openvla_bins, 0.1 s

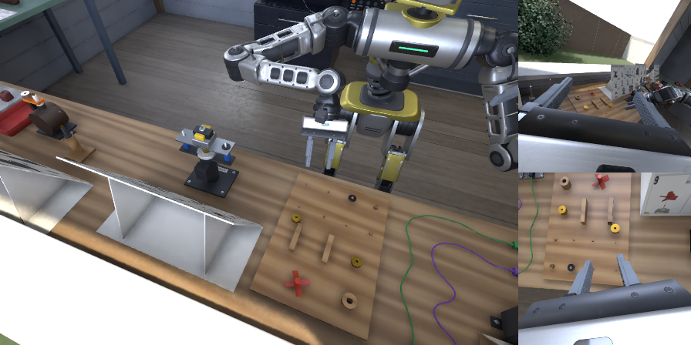R 159 -26 771, -8 95 31, -99 -12 8, 44. L 499 -98 538, -91 36 -20, -41 -76 50, 110. Base. Camera 716, 0 -64 -77

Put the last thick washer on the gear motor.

145 138 132 128 123 120 101 128 128 128 128 128 128 255 128 128 128
